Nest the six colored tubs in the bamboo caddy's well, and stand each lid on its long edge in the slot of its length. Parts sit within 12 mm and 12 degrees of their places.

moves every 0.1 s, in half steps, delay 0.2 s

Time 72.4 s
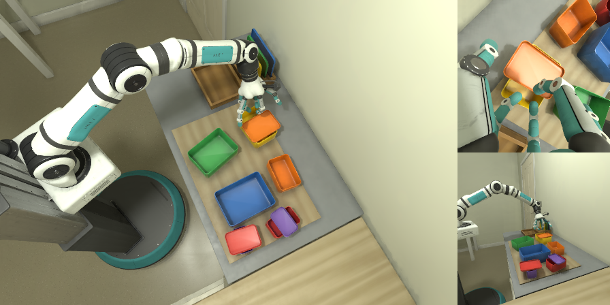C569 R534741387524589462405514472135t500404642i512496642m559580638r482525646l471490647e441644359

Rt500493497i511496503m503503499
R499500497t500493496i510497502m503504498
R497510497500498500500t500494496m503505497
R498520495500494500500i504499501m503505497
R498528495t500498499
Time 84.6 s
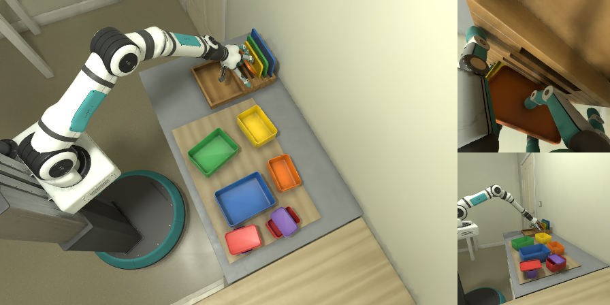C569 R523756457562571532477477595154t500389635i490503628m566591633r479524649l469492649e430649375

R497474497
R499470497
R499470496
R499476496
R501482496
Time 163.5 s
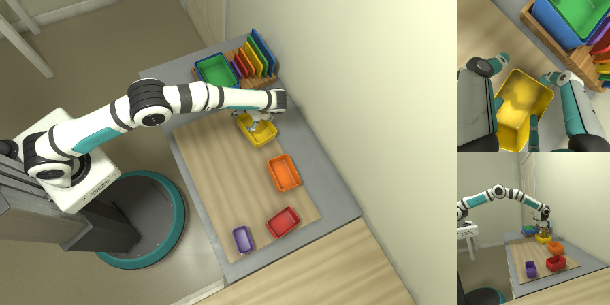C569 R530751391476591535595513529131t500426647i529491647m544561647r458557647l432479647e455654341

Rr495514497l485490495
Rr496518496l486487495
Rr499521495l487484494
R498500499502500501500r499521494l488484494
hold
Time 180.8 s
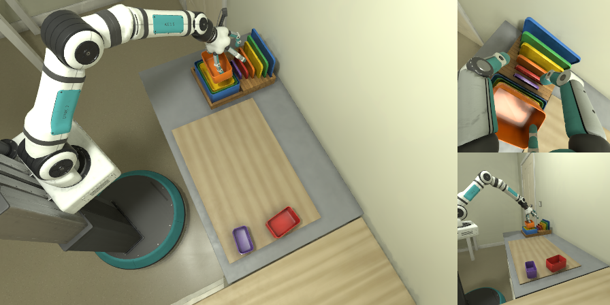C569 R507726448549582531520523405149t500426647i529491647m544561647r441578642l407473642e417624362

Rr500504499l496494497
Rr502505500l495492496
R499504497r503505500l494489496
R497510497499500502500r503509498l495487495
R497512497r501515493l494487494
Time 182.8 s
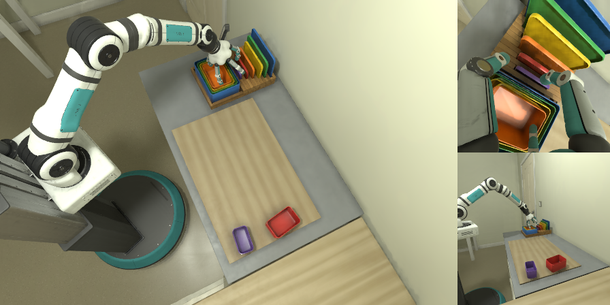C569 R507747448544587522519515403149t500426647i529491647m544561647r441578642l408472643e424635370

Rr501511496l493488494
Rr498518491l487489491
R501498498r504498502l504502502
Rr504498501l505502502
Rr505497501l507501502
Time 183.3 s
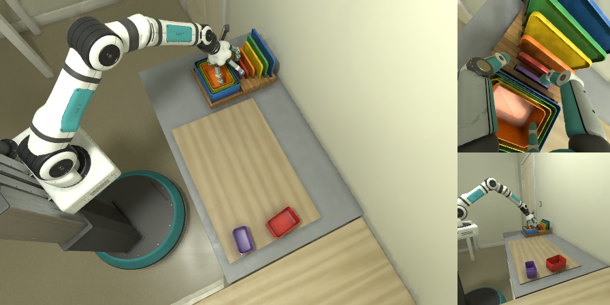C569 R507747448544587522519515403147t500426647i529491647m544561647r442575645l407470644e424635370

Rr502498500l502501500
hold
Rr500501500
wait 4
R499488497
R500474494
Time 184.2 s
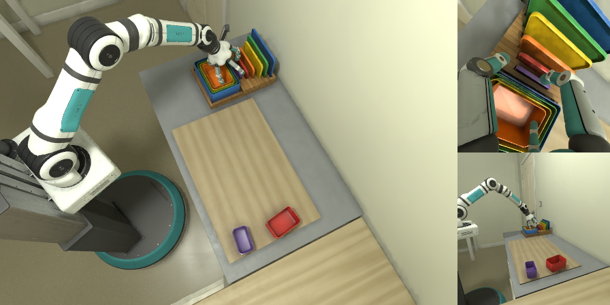C569 R507747448544587522519515403144t500426647i529491647m544561647r447574646l413472645e424636370

R505458480
R511450462498498499500
R524458426495492496500
R535470392494486494500
R543482371488476492500
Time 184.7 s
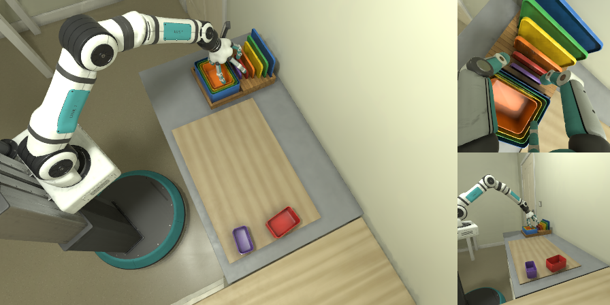C569 R509738443544587522520514403144t500426647i529491647m544561647r447573646l413472645e422631366

R545490365481466487500
R543496365476458485500
R542496366472454484500
R540496372470452483500
R538498378469454485500
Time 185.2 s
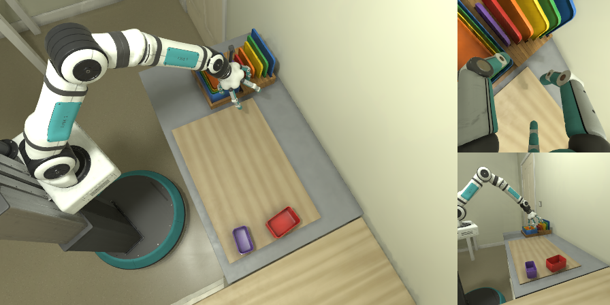C569 R521735409547585522548496412144t500426647i529491647m544561647r447573646l413472645e424621350

R539498382469456487500
R539498382466456488500
R538496378463454491500
R540496372460452493500
R543496369457450496500
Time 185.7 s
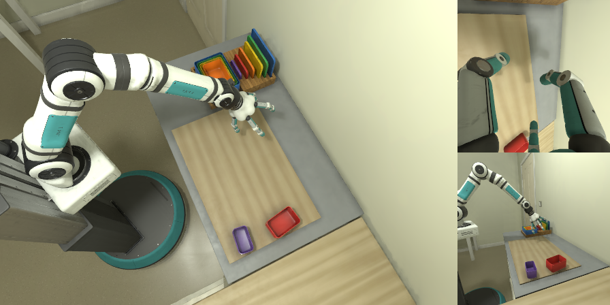C569 R532735377549585518577467445144t500426647i529491647m544561647r447573646l413472645e426618337

R542496366456450499500
R544496367453450503500
R544498367452450504500
R544496367452450511500
R541496368450450515500
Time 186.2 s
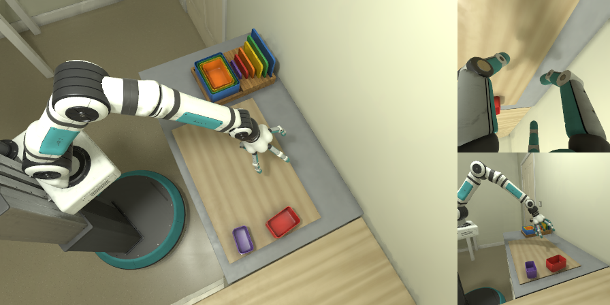C569 R543735342545589506589455500144t500426647i529491647m544561647r447573646l413472645e432620326

R543496369449448518500
R543496369450448521500
R543496369452452523500
R543498369455458525500
R544504373464464524500
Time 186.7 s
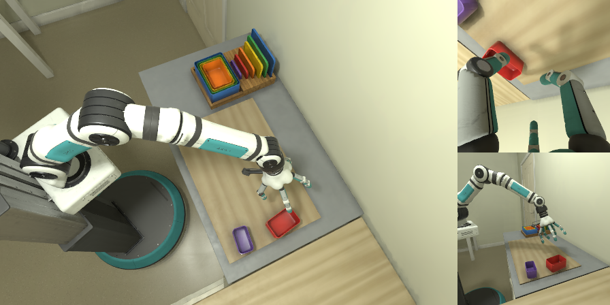C569 R555734306533593484580482557144t500426647i529491647m544561647r447573646l413472645e442629317

R540510378473474518500
R533516397482482511500
R523520421490490505500
R515522450495496502500
R507520475
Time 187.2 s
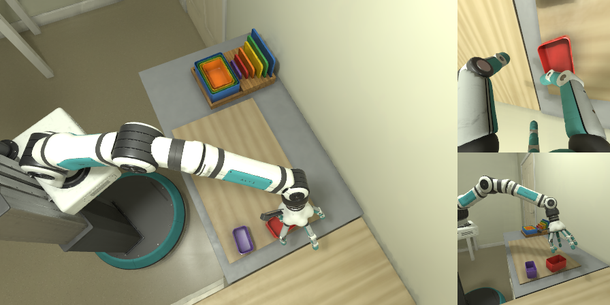C569 R566737275523592468563511577144t500426647i529491647m544561647r447573646l413472645e454646307

R503514492
R499504497499500497500
hold
hold
hold
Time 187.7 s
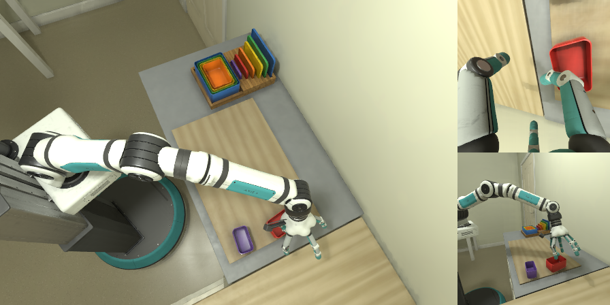C569 R568742269523591467562513577144t500426647i529491647m544561647r447573646l413472645e457653304

hold
R497496501
R494496504
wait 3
Ri509497500m496495500r502497500l506502501
Ri515495503l517505505
Ri515495503m497496500r502497500l517505505
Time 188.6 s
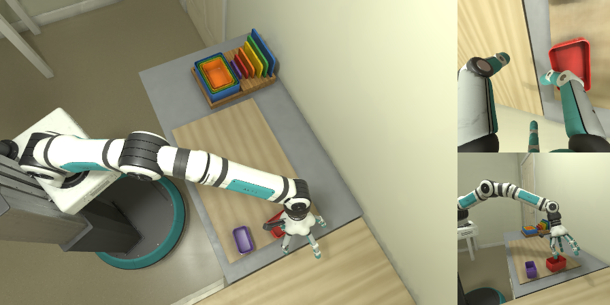C569 R567741270523591467562513577144t500426647i529491647m544561647r447573646l413472645e457652305

Ri515495502r503496501l517506504
Ri513496500r503495501l517506503
Ri512496499r503495501l517506502
Ri511496499r503496500l517505501
Ri511496498r503496500l517505500
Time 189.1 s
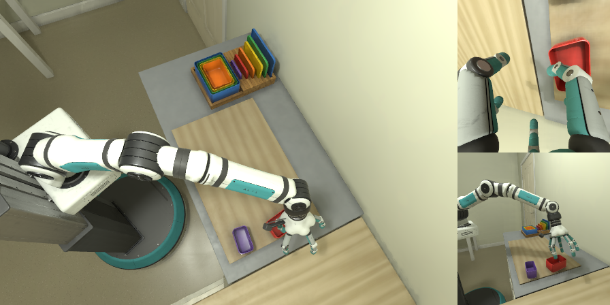C569 R567741270523591467562513577136t500426647i549484649m541557647r451568647l434479651e457652305

Ri511496498r503496500l517505499
Rl517506498
Rl513505497
Rl509503497
R497498501l506502497
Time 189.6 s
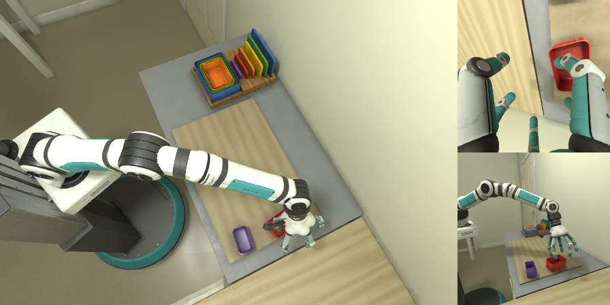C569 R567741270523591467562513577131t500426647i564479647m541557647r455562647l460487651e457652305

R497510501500498500500l504501498
R497524501
R497534501500498500500
R497536501
R497532501
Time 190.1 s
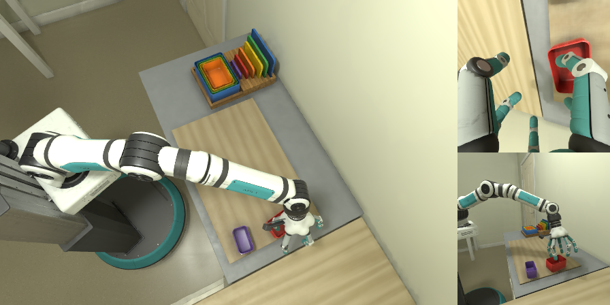C569 R567744270523591467562513578131t500426647i566478647m541557647r455561647l470490647e457653305

R498526499
R498520499
R496512499
hold
hold
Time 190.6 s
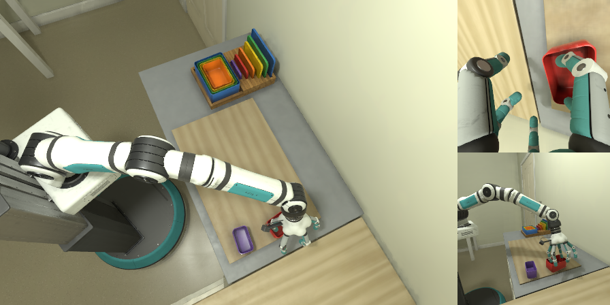C569 R568753270523591467561513578131t500426647i566478647m541557647r455561647l470490647e459657304

R497498501
R497498501
Ri507498500m504505500
hold
Ri507498500m504505500
Ri506498500m503505500
Ri506498500m503504500
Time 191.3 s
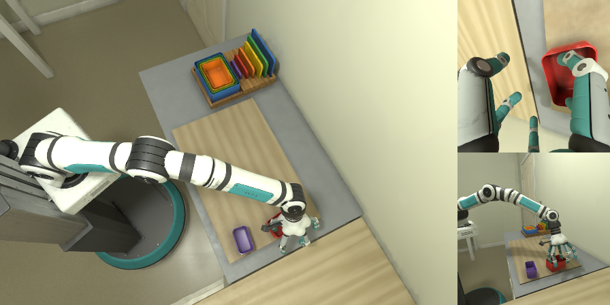C569 R568753270523591467561513578133t500426647i571477647m544560647r455561647l470490647e459658304

Ri506498500m503505500
Ri507496499m502506500
Ri508494498m501508500
Ri510491496m501510498
Ri511488495m502515496
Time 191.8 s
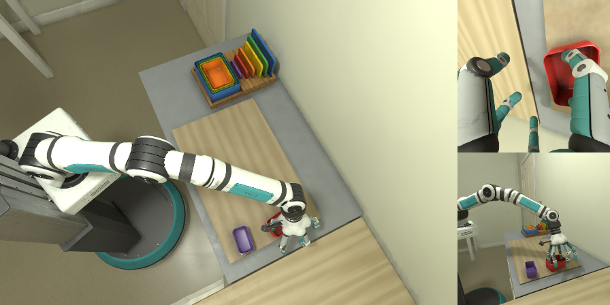C569 R568753270523591467561513578136t500426647i577477648m548563648r455561647l470490647e459658304

Ri512485494m502519494
hold
hold
R498488499i500495499m500510497
R497476503i500492498m499514496
R492458518i500489497m498516495
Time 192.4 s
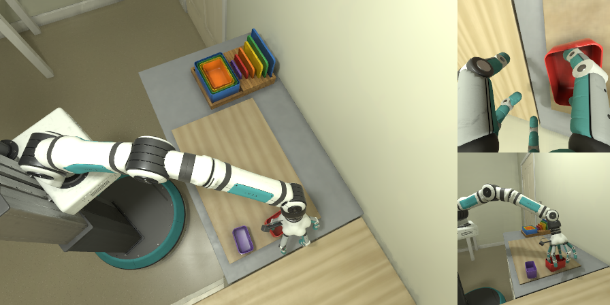C569 R568753270523592467561512578137t500426647i580477647m550563648r455561647l470490647e459658304

R482450540498498499500i504487496m498517495
R471450577498494499500i509485495m498517494
R461458605501488498500i513484494m499518494
R456466622501482498500
R450474627500476500500
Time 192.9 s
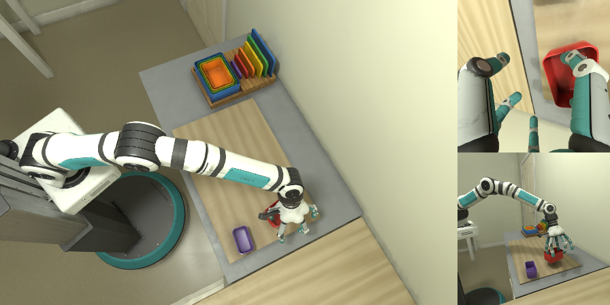C569 R564743282525591467559513580138t500426647i575478647m549565647r455561647l470490647e455648309

R451478629500470500500
R451480629501464498500
R451480629501464496500
R449480628501464496500
R451480629501462498500
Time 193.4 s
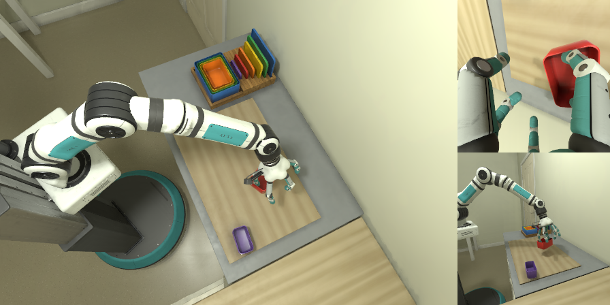C569 R551737316535590475536512593138t500426647i576478647m549565647r455561647l470490647e443630322

R451480629501462498500
R453480630501464498500
R453480630501464496500
R453480630503462497500
R452480627503462499500
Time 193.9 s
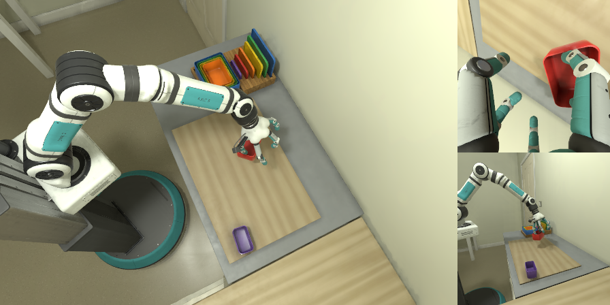C569 R539732351544589488503512599138t500426647i576478647m549565647r455561647l470490647e431620332

R452480627503464499500
R454480628503464497500
R454482628503462497500
R454482626503462499500
R454480628504462499500
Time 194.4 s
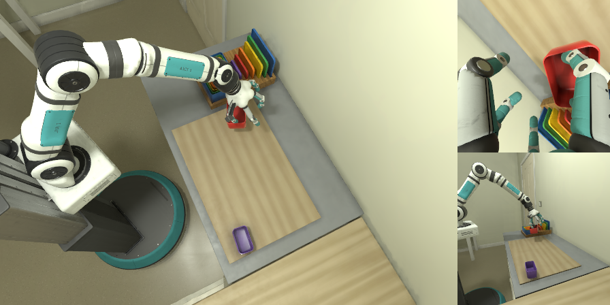C569 R526728386548588505470511595138t500426647i576478647m549565647r455561647l470490647e423617341

R454480628504464499500
R454482626504466499500
R454486626504470499500
R457490623504476499500
R460498615503484499500
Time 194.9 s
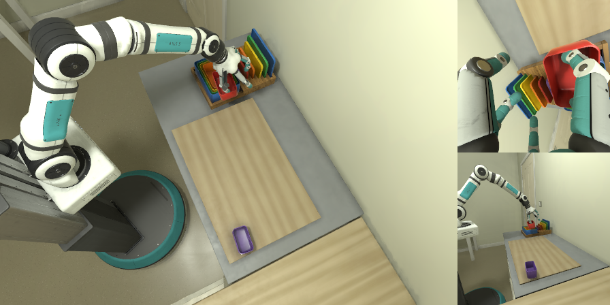C569 R514723421544587522441510580138t500426647i576478647m549565647r455561647l470490647e418617350

R467512590503490499500
R477522562
R487524531
R496520511
R500512500
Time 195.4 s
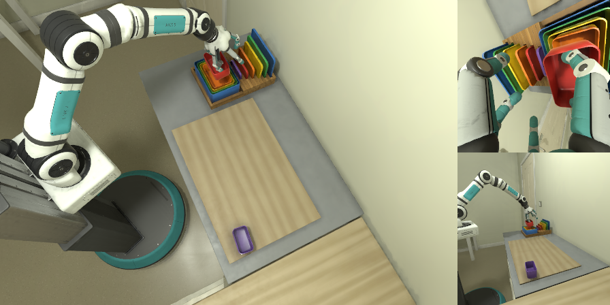C569 R505726446543586528433509574138t500426647i576478647m549565647r455561647l470490647e418624361

hold
R499498496
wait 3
R502498494
R503498492
hold
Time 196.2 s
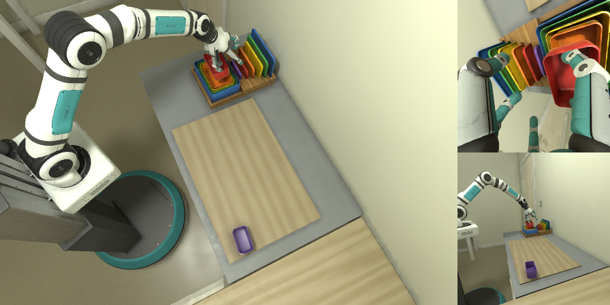C569 R505728447543586528433509574138t500426647i576478647m549565647r455561647l470490647e418625362

hold
hold
R498504493501502503500
R497510490
R499514491
R500514494
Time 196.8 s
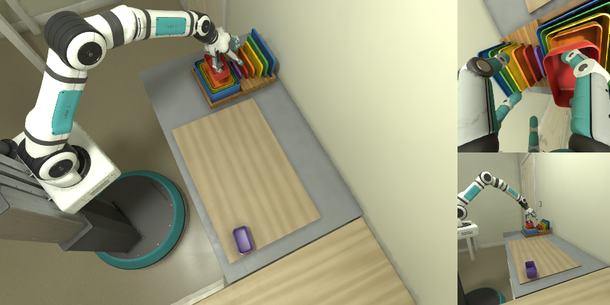C569 R505729446542586528434508574138t500426647i576478647m549565647r455561647l470490647e419625362

R496510488
R493508483
R494508485
R500514494
R504528506494500504500
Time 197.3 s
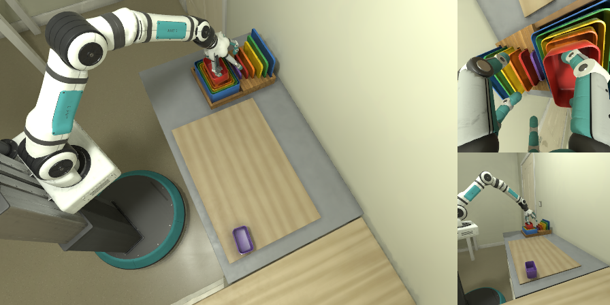C569 R504733444542586528434508574138t500426647i576478647m549565647r455561647l470490647e419625362

R507542511489500507500
R506548513486500510500
R505544510486500510500
R501534503492500506500
R499524496
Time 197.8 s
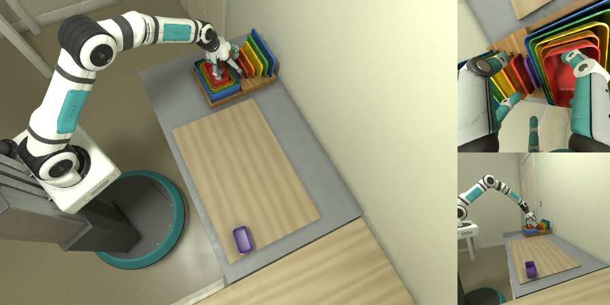C569 R505742445538590522433510574138t500426647i576478647m549565647r455561647l470490647e423632367

R498514495
R499508496
hold
hold
hold
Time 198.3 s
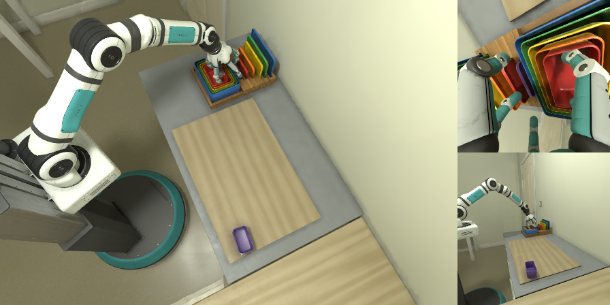C569 R505748446536591519433511574138t500426647i576478647m549565647r455561647l470490647e425636370

Ri484502502m490489502
Ri483503503m489488503
Ri485503502m491489502
Ri492503501m496494501
hold
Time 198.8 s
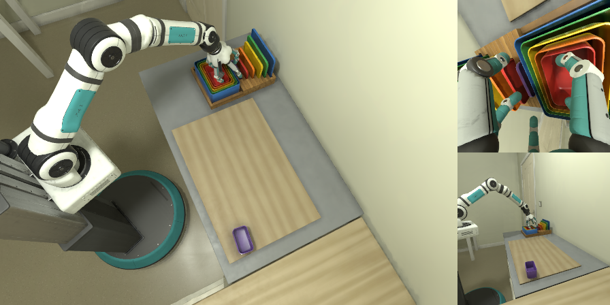C569 R505748446536591519433511574130t500426647i564479649m541557649r455561647l470490647e425636370

Rm499499500
Ri499500500
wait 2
R501488498
R499476496
R503462480500502500500
R505454455502506501500
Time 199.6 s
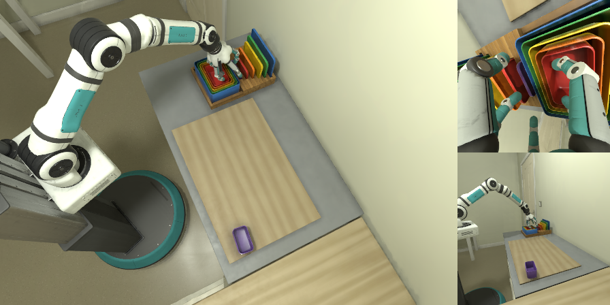C569 R505747446536591519433511574128t500426647i559481649m538553649r455561647l470490647e425636369

R511460419506516502500
R516472387512530502500
R518486369518548502500
R519492367524564504500
R517496372530574506500
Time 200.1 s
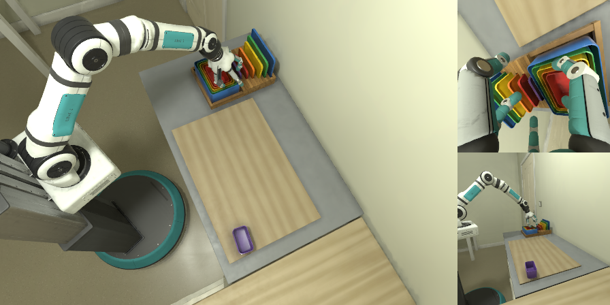C569 R508738427538591519446505584128t500426647i559481649m538553649r455561647l470490647e422626359

R517498379534578505500
R515500383536580506500
R515500383538580507500
R515498383538580507500
R515498383539578509500
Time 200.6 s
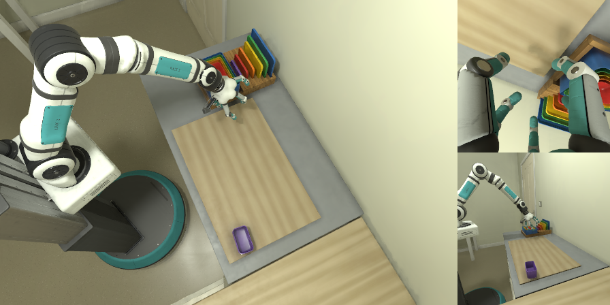C569 R513738394545588517513475596128t500426647i559481649m538553649r455561647l470490647e420616344

R517498383540578512500
R518498381540578512500
R517498383538578511500
R515500383538578513500
R515498383539576516500
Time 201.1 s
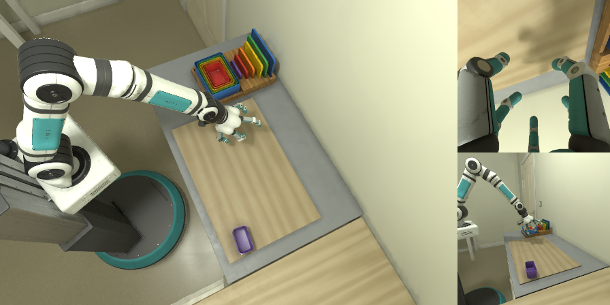C569 R518738363548586515572451549128t500426647i559481649m538553649r455561647l470490647e419612332

R515498383538576518500
R517498383536578519500
R517498385536578519500
R515498384533578520500
R515498384533580522500
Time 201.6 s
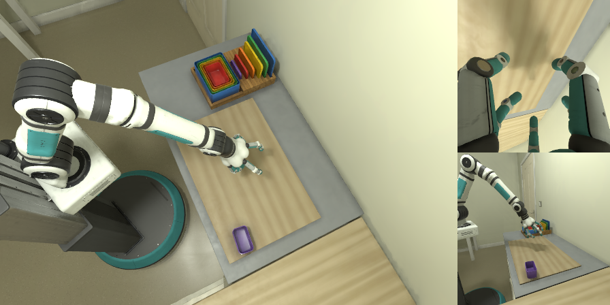C569 R523738332544589512588461472128t500426647i559481649m538553649r455561647l470490647e421612321

R516498387530580523500
R517498385528580522500
R518500381524578521500
R517502377521574520500
R515508376515562518500
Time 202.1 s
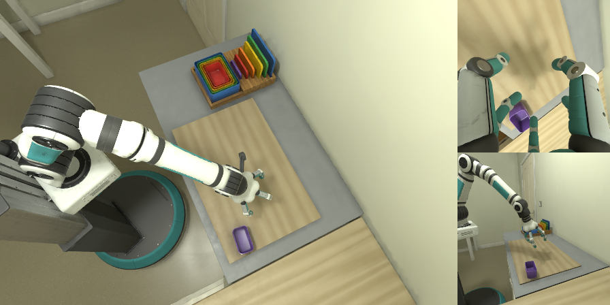C569 R528738302533594511547494412128t500426647i559481649m538553649r455561647l470490647e427616309

R516514381510548514500
R513520403506530508500
R507524431503514503500
R503522461500506500500
R500518481
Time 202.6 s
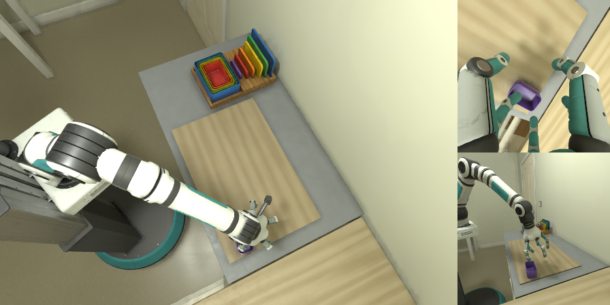C569 R532742272524597509504508400128t500426647i559481649m538553649r455561647l470490647e436625296

R499510496
hold
hold
hold
hold
hold
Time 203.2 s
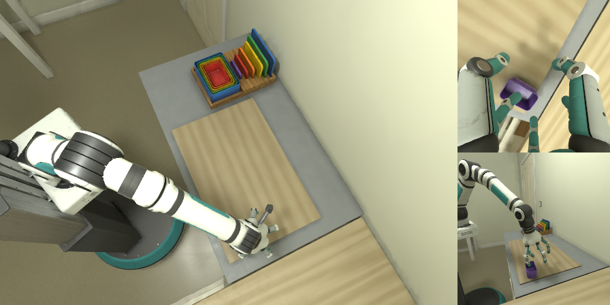C569 R533746268524597508503508400128t500426647i559481649m538553649r455561647l470490647e438629293

R497498503
R496496505
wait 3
Ri487504499m506508498r508489501l491497500
Ri484506499r510486502
Ri484506499r510486502l491497500
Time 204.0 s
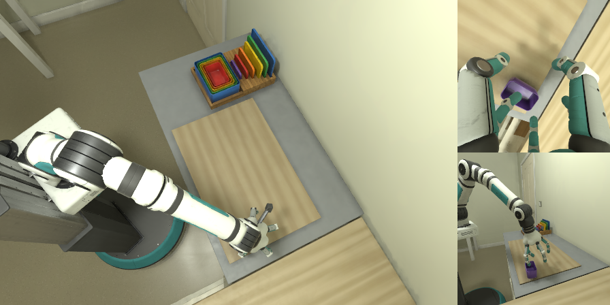C569 R533745269525597508503508400128t500426647i559481649m538553649r455561647l470490647e438628294

Ri486505499r508489500l490497500
Ri487504499r505493499l490497500
Ri488504498r504495498l491497499
Ri491503498
Rr501498499
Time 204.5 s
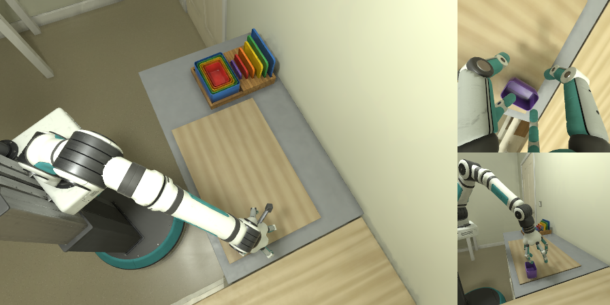C569 R533745269525597508503508400120t500426647i538488648m544561647r468544648l457486647e438628293

hold
Ri499500500
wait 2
R497512501500496500500
R497524501500492500500
R497534501
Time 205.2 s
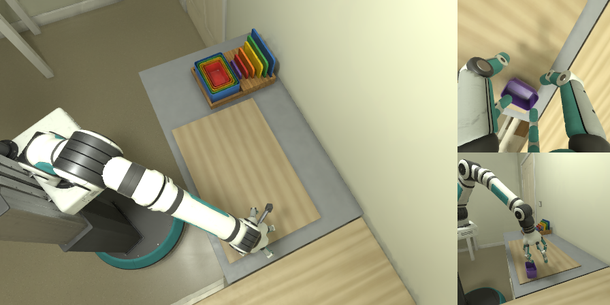C569 R533745269525597508503508400117t500426647i529491646m544561647r470541647l451484646e438628293

R497536501
R496534501
R497526501
R497520501
R498512499
